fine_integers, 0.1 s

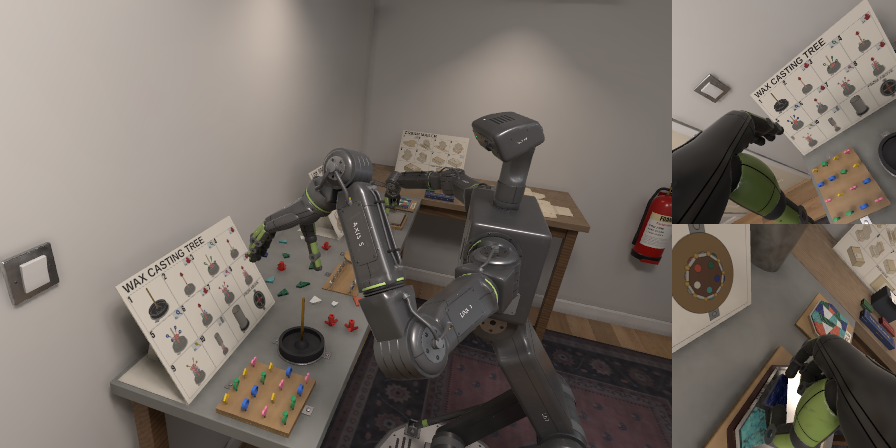R 429 -765 30, 1 1 -100, 16 -99 0, 21, tips 16 21 107, 17 70 108, 6 44 67, -10 42 60, -22 41 54. L 427 388 361, 1 0 -100, -100 -1 -1, 96, tips 15 12 123, 21 -106 124, 4 -106 125, -13 -107 122, -28 -104 102. Base. Camera 154 1019 736, 26 -88 -40, -95 -31 7
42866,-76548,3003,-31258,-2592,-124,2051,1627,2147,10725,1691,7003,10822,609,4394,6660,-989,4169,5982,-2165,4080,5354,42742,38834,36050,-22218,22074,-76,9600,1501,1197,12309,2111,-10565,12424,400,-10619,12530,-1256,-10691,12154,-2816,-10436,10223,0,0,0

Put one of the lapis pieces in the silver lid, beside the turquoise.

42945,-76415,2807,-31259,-2561,-119,556,1616,2402,10609,1776,6439,10589,611,4393,6670,-995,4167,5948,-2139,4081,5353,42752,38829,36049,-22218,22068,-86,9600,1500,1196,12309,2112,-10564,12424,400,-10617,12530,-1257,-10692,12153,-2816,-10435,10223,4,6,-3
